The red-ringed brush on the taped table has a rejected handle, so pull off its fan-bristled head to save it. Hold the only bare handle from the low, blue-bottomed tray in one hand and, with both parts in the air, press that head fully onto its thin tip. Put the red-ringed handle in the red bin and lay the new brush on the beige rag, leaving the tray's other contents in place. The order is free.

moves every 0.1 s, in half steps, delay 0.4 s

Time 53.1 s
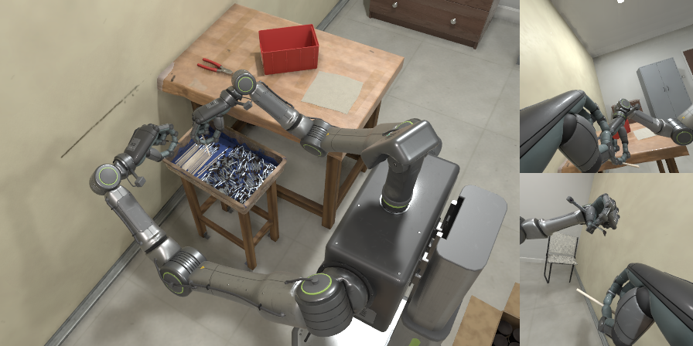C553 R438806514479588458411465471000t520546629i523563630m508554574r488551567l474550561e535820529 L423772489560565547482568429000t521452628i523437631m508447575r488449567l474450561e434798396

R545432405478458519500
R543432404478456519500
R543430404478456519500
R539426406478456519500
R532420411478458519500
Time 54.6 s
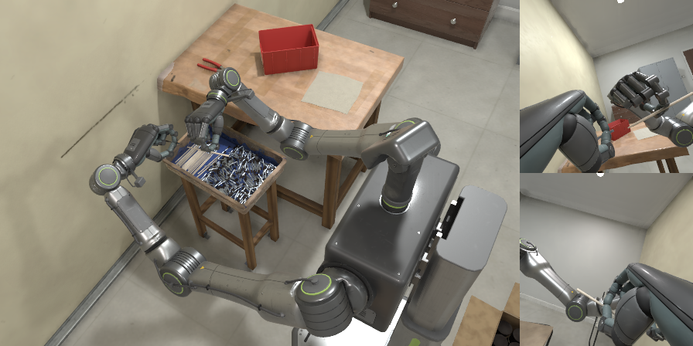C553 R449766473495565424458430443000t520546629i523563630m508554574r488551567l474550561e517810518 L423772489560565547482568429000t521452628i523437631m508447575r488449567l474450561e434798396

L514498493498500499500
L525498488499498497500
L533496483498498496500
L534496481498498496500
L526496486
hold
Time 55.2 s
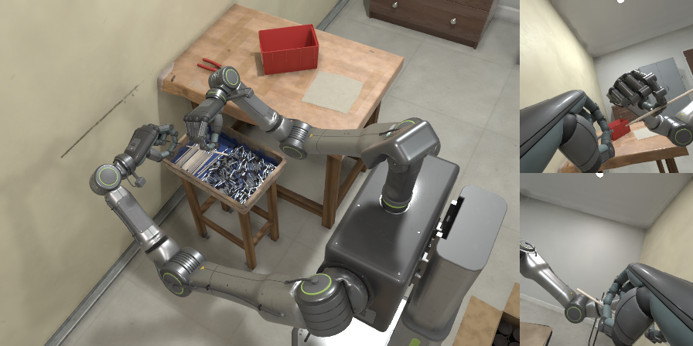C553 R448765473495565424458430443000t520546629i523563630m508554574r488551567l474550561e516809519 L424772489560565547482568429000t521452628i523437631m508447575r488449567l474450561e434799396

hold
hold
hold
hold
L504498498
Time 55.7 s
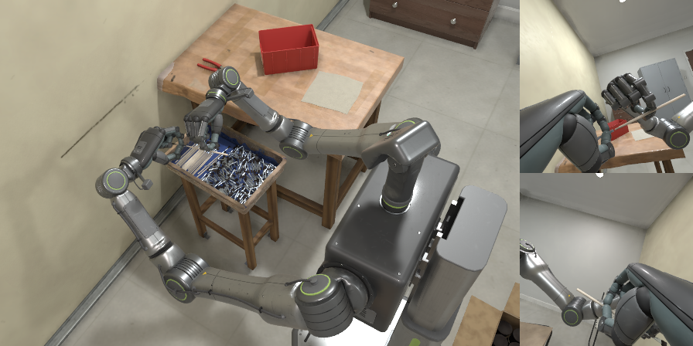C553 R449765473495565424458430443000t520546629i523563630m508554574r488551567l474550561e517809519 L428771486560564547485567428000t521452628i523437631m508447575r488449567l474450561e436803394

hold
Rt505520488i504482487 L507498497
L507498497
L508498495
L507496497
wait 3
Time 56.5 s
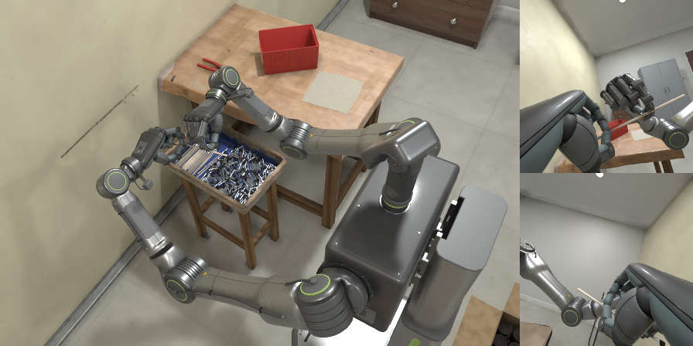C553 R448765473495565424458430443000t521546629i522563630m508554574r488551567l474550561e517809519 L429772486561564547485567428000t521452628i523437631m508447575r488449567l474450561e436804394

L500498500
L499500502
L496500502
L496500502
hold
hold
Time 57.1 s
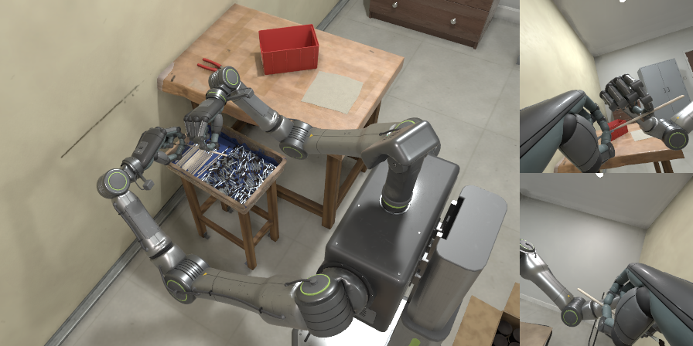C553 R448765473495565424458430443000t521546629i522563630m508554574r488551567l474550561e516809519 L429771486561564547485567428000t521452628i523437631m508447575r488449567l474450561e436804394

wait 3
L503498499501502498500
L503498502501504498500
hold
L503498502501504498500
L503498502500504500500
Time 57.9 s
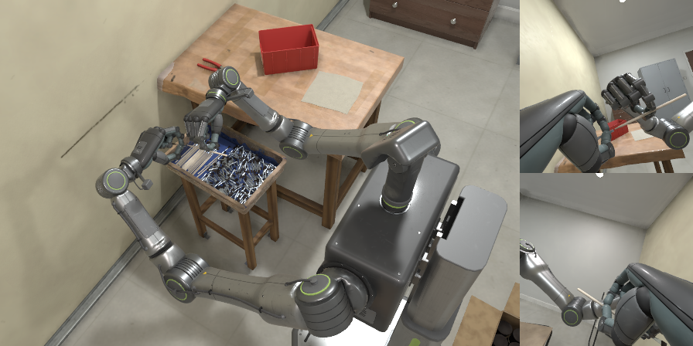C553 R448765473495565424458430443000t521546629i522563630m508554574r488551567l474550561e517809519 L428772486561564547485567428000t521452628i523437631m508447575r488449567l474450561e436803394

L503498502500504500500
L503498502500504500500
L504498501501504498500
L504498501
hold
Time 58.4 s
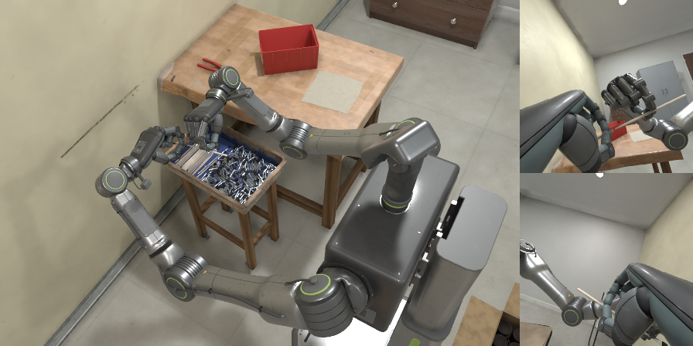C553 R448765473495565424458430443000t521546629i522563630m508554574r488551567l474550561e517809519 L428772487562563546484568428000t521452628i523437631m508447575r488449567l474450561e436803395

L504498501500502500500
hold
L503498499
hold
hold
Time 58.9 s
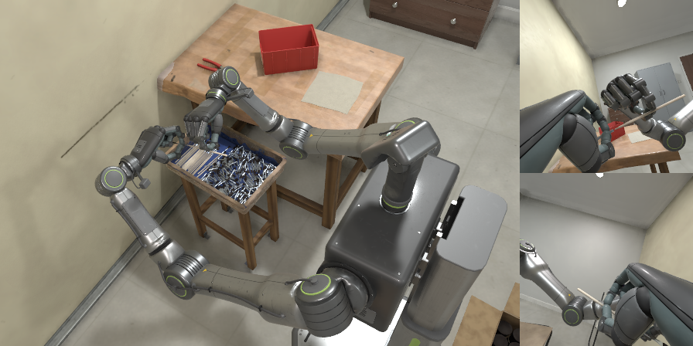C553 R448765473495565424458430443000t521546629i522563630m508554574r488551567l474550561e517809519 L429772487564563545483568429000t521452628i523437631m508447575r488449567l474450561e436802396

hold
L504498498
L506498499
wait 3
L504498498
hold
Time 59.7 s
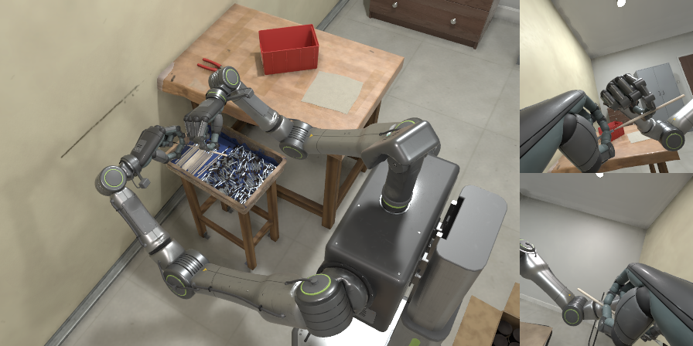C553 R448765473495565424458430443000t521546629i522563630m508554574r488551567l474550561e517809519 L429772487564563544482568429000t521452628i523437631m508447575r488449567l474450561e436802396

hold
L504496498
hold
hold
L503498499
hold
hold
L504498498
hold
L507496497
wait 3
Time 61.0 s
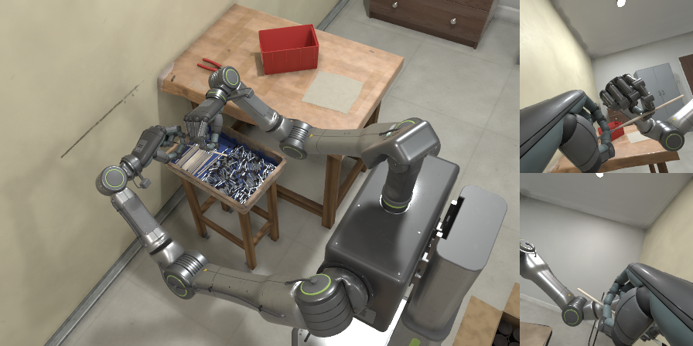C553 R448765473495565424458430443000t521546629i522563630m508554574r488551567l474550561e517809519 L429772487564563544482568429000t521452628i523437631m508447575r488449567l474450561e436802396

L504498498
hold
L508498495
L512496493
L518494490
L522492488
L525490488
R500500500 L526490486
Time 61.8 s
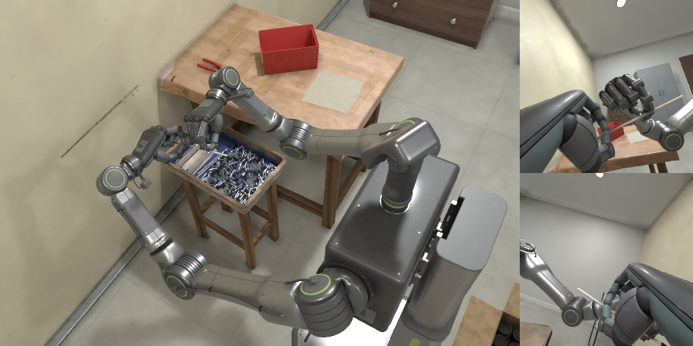C553 R449765473495565424458430443000t521546629i522563629m508554574r488551567l474550561e517809519 L430772487564563544482568429000t521452628i523437631m508447575r488449567l474450561e436802396

L523492486
Rt498519487
L514494493
hold
hold
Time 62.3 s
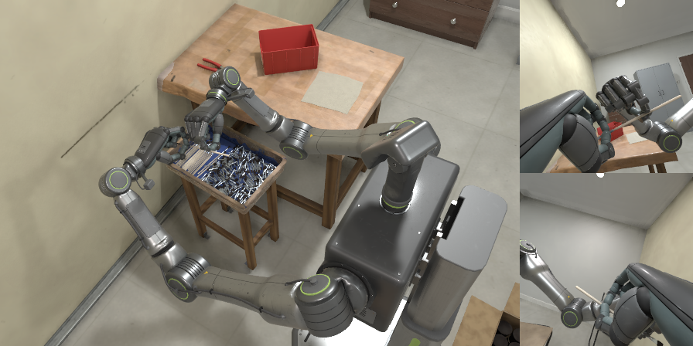C553 R449765472495565424458430443000t526547629i522563630m508554574r488551567l474550561e517809518 L432771485564563544482568429000t521452628i523437631m508447575r488449567l474450561e437804395

L503496499
L498498503
L494498506
Rt495519487 L491500506
hold
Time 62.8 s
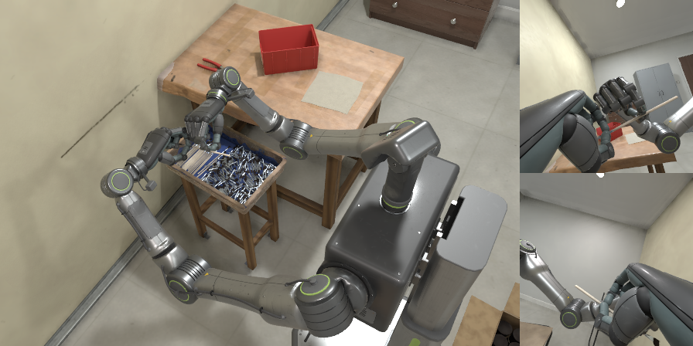C553 R449765472495565424458430443000t527547629i522563630m508554574r488551567l474550561e517809518 L434771484564563544482568429000t521452628i523437631m508447575r488449567l474450561e437806394

hold
hold
hold
L500498500
L499500502
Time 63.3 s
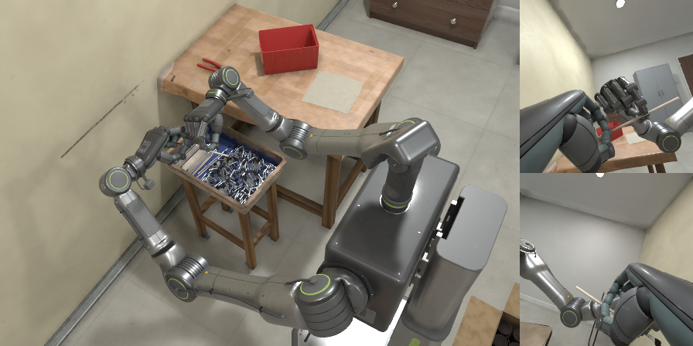C553 R448765473495565424458430443000t525547629i522563630m508554574r488551567l474550561e516809518 L432771485564563544482568429000t521452628i523437631m508447575r488449567l474450561e437804395

hold
hold
L500498500
hold
hold
Lt502489493i501509495
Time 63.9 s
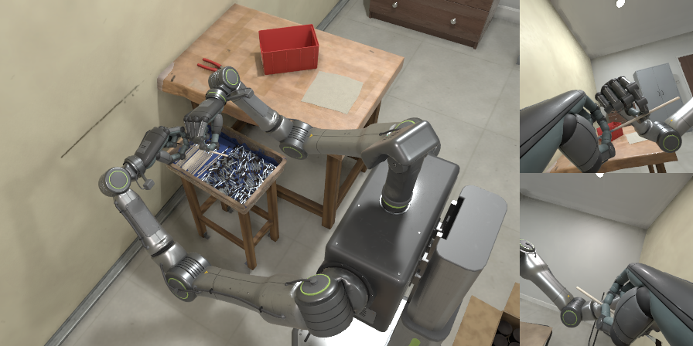C553 R448765473495565424458430443000t523547629i522563630m508554574r488551567l474550561e516809518 L432771485564563544482568429000t522452628i523437631m508447575r488449567l474450561e437804395

Lt499500500i500501500
Lt500501500i500499500
hold
Lt500501500i500498500
Lt500502500
Rt497519487i504481485 Lt500505500i500495500m500500501r500500501
Lt499508499i499491499m500501506r500503504l500500503
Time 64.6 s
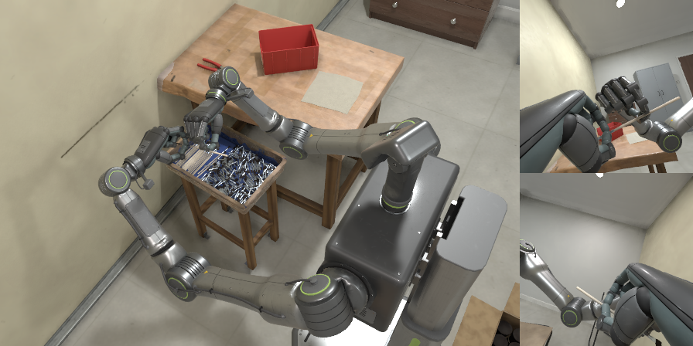C553 R448765473495565424458430443000t523547629i522563630m508554574r488551567l474550561e516809519 L432771486564563544482568429000t522453629i522437631m508447575r488449567l474450561e437804395

Lt499507499i499491499m500502509r500502508l501502506
Lt499504500m500501509r500500505l501504505
Li499498500m499500506r500500503l501502505
Lm499499504r500500502l501502503
Lr500500502l500500502
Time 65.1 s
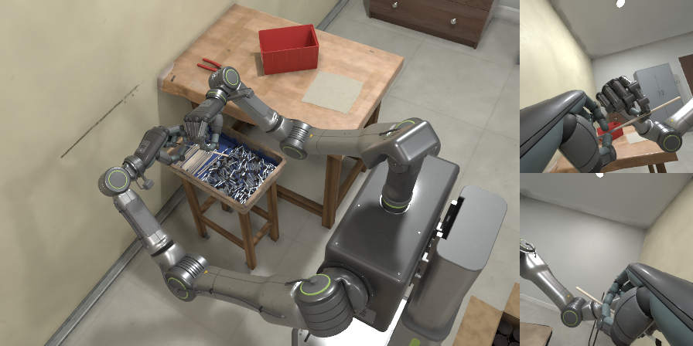C553 R449765472495565424458430443000t523547629i523563630m508554574r488551567l474550561e517809518 L432771486564563544482568429001t522458628i522431630m508447577r488450568l474450562e437804395

Lr500500502l500500502
Lm500500501r500500502
Lr500500502
Lr500501502
hold
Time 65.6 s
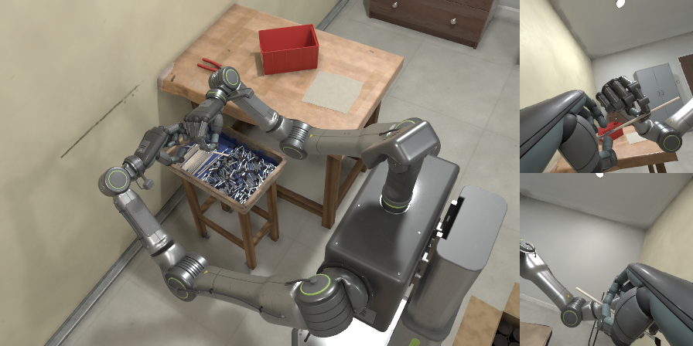C553 R449765472495565424458430443000t523547629i523563630m508554574r488551567l474550561e517809518 L432771486564563544482568429008t521463628i521425630m507448587r488451575l475454569e437804395

hold
L489484488
L475472479
L465462473
L465462473
L475470479
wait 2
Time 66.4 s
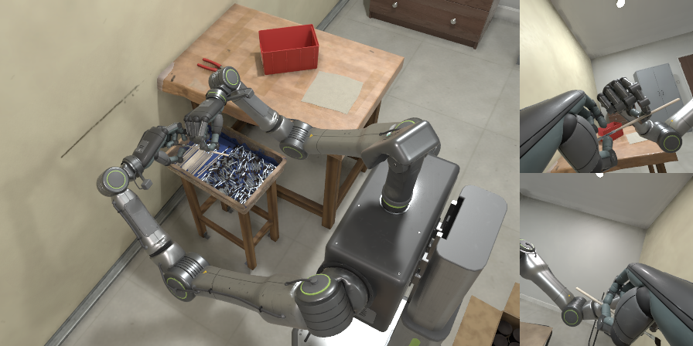C553 R449765473495565424458430443000t523547629i523563630m508554574r488551567l474550561e516809518 L430770485564563544482568429008t521463628i521425630m507448588r488452578l474454570e436802394

hold
hold
R512504515501502498500 L494494487
R526512534504504498500 L484490473
R543524562510508495500t496518487i504480485 L470486454
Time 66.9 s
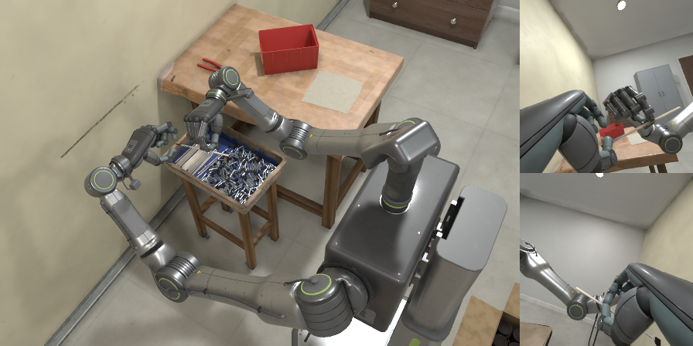C553 R448765472495565424458430443000t523547629i523563630m508554574r488551567l474550561e517809518 L425765481564563544482568429008t521463628i521425630m507448588r488452578l474454570e432797392

R559532581513510494500 L460482441
R570538598515512491500 L453480433
R575542608517514489500 L453478433
R577544612518514490500 L459482442
R581546614518514490500 L470484454
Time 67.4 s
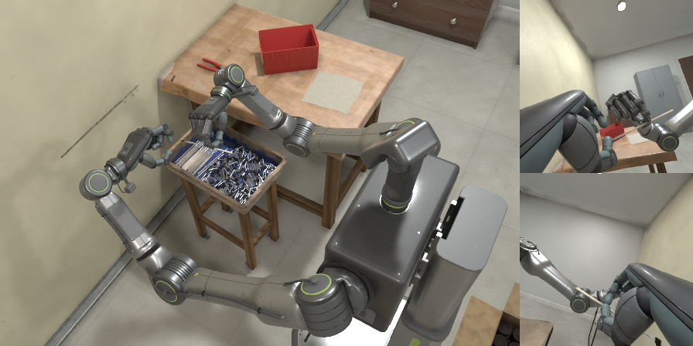C553 R452768478494567426455432442000t522547629i523563630m508554574r488551567l474550561e520810522 L422764477564563544482568429008t521463628i521425630m507448588r488452578l474454570e430796390

R581546614519514489500 L482490472
R581546614519514489500
R581546614519516489500
R581546614519516489500
R579546613519516489500 L502498497
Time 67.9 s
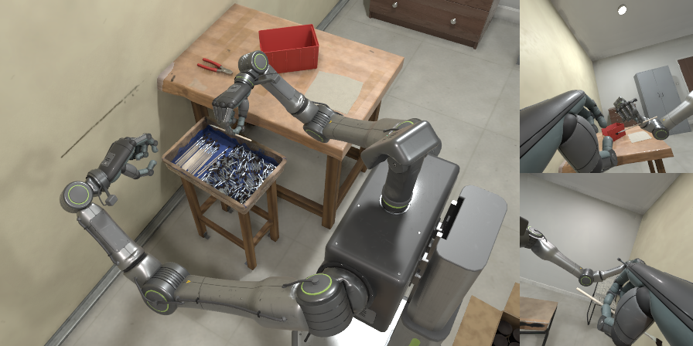C553 R467777499491575435445442440000t522547629i522563630m508554574r488551567l474550561e538812538 L413760466564563544482568429008t521463628i521425630m507448588r488452578l474454570e426791382

R579546613519514489500
R579546613519514489500
R579546613519514489500
R579546613521516490500
R579546613521516490500
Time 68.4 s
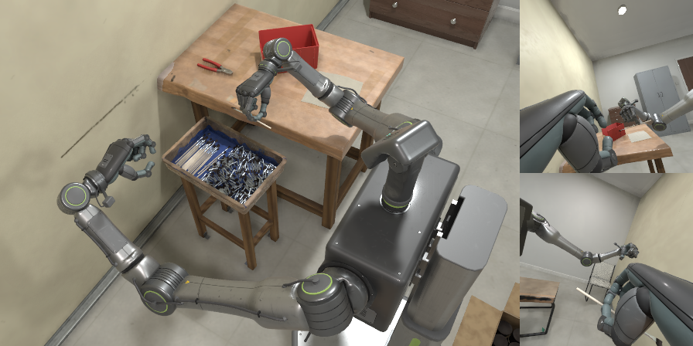C553 R482786522491583445435454440000t522547629i522563630m508554574r488551567l474550561e561809553 L413760465564563544482568429008t521463628i521425630m507448588r488452578l474454570e425790380

R580546612521516490500
R577546612519514489500
R577546612519514489500
R577546612519514489500
R577546612519516489500
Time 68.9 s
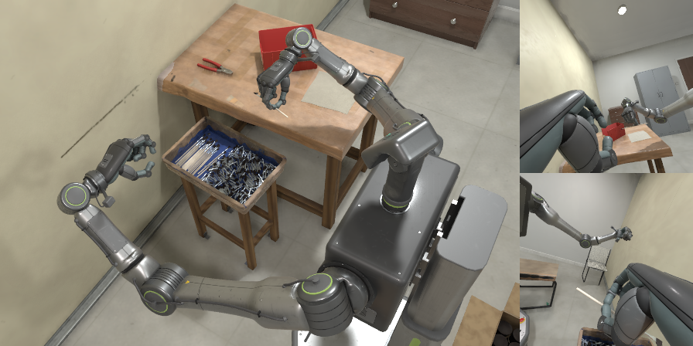C553 R498796544492590457426466442000t522547629i522563630m508554574r488551567l474550561e583803561 L413760465564563544482568429008t521463628i521425630m507448588r488452578l474454570e425790380

R578546611521516490500
R578546611521516490500
R577546612521516490500
R577546612521516490500
R579546613519516489500
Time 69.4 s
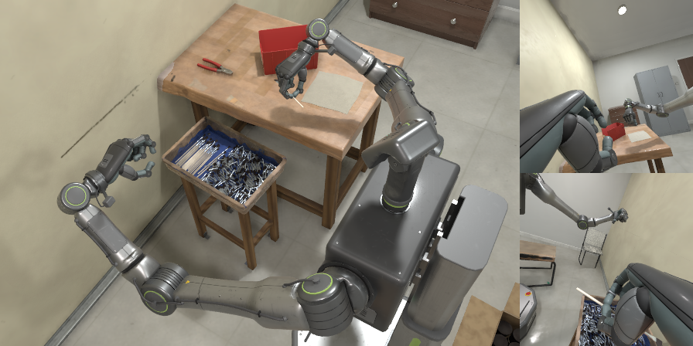C553 R513806567495595469418478447000t522547629i522563630m508554574r488551567l474550561e601796564 L413760465564563544482568429008t521463628i521425630m507448588r488452578l474454570e425790380

R578548611519514489500
R581552607519514489500
R584562598518512490500
R586572587514510493500
R589586572510508495500
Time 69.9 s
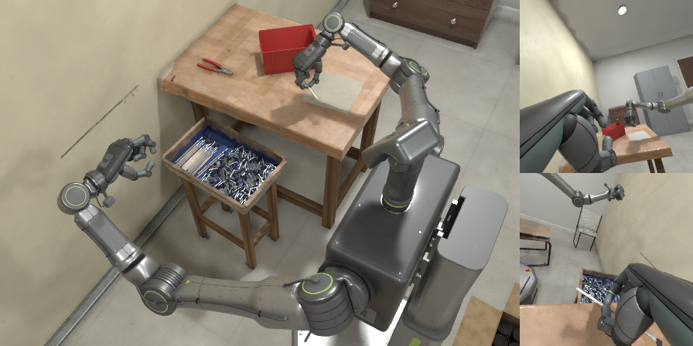C553 R529815589499598481412490454000t522547629i522563630m508554574r488551567l474550561e612790565 L413760465564563544482568429008t521463628i521425630m507448588r488452578l474454570e425790380

R589594558
R583594545
R573586531504500498500
R555570519
R536554511
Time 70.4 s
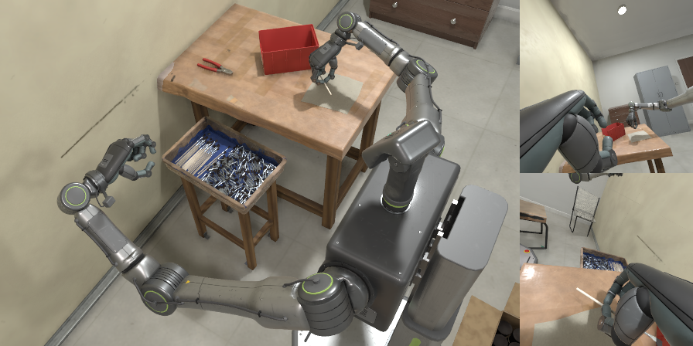C553 R545829607503599489408498460000t522547629i522563630m508554574r488551567l474550561e619788564 L413760465564563544482568429008t521463628i521425630m507448588r488452578l474454570e425790380

R521542504
R512534500
R507528500
R504526498t496519488
R501518498
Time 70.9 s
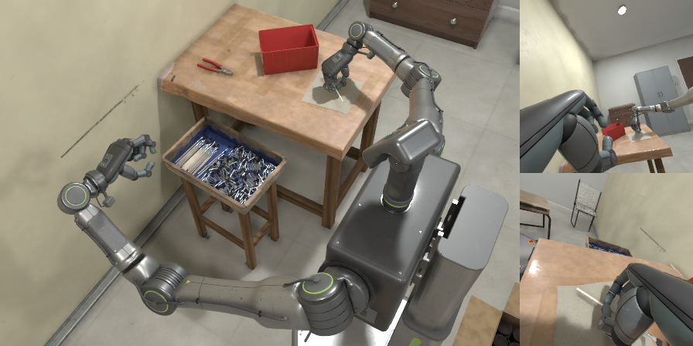C553 R557844613503599491408499461000t522547629i522563630m508554574r488551567l474550561e622792562 L413760465564563544482568429008t521463628i521425630m507448588r488452578l474454570e425790380

hold
hold
hold
R502496497
hold
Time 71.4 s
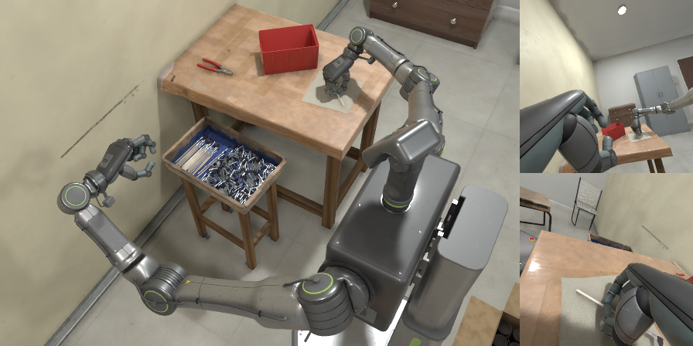C553 R558850613504600491408500461000t520547629i522563630m508554574r488551567l474550561e621795561 L413760465564563544482568429008t521463628i521425630m507448588r488452578l474454570e425790380

hold
hold
R499496497 L501498496
L499498494
hold
hold
R501496496
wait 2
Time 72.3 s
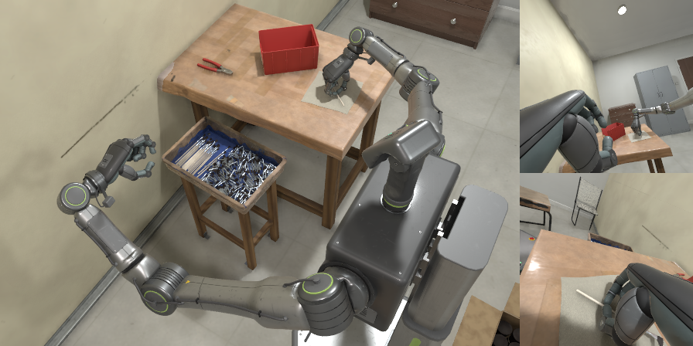C553 R558850613504600491408500461000t520547629i522563630m508554574r488551567l474550561e621795561 L413760465564563544482568429008t521463628i521425630m507448588r488452578l474454570e425790380

hold
Rt498510494i502489493
Rt501500500i500499500
Rt500499500i500501500
hold
Rt500499500i500502500
Rt500497500i499504500m500499504r500498503l501498502
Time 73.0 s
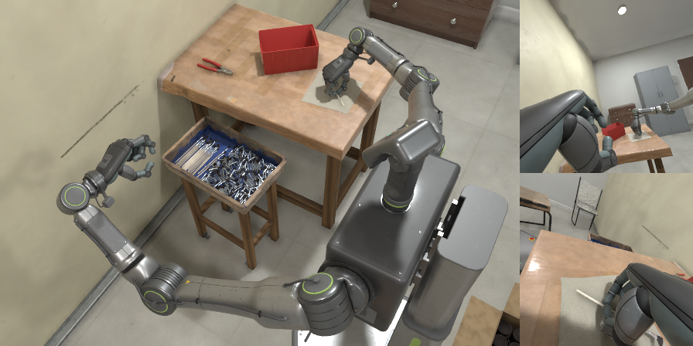C553 R558850613504600491408500461000t520547629i522563630m508554574r488551567l474550561e621795561 L412760465564563544482568429008t521463628i521425630m507448588r488452578l474454570e425790380

Rt500494499i499507499m500499507r500498507l500499504
Rt500493499i499508499m499499507r500500506l501497505
Rm499501505r500499503l501498506
Rt501498500i500502500m500500503r500500502l500500504
Rm500500503r500500502l500501504
